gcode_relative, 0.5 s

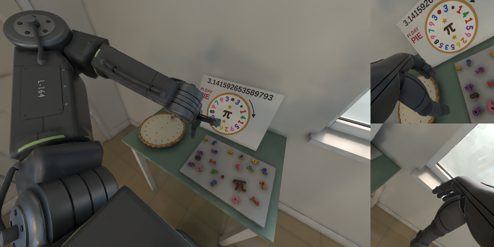R 522 -318 328, 0 0 -100, 100 0 0, 81, tips 13 -10 103, 18 89 104, 3 90 105, -11 90 102, -24 88 86. L 411 202 242, 0 0 -100, -95 -31 0, 57, tips 13 -4 105, 20 -73 105, 5 -76 105, -9 -33 56, -18 -33 50. Base. Camera 121 46 583, 59 41 -69, 57 -82 0

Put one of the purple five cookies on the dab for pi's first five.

T1 G91 G1 X0.4 Y-0.1 Z-0.2
T2 G91 G1 X0.1 Y-0.6 Z-78.3 A0.4 B-0.2 C-0.5 S36.4
T2 M100 (thumb) 0.0 -4.1 0.3
T2 M100 (index) 0.0 6.7 0.0
T2 M100 (middle) 0.0 6.7 0.1
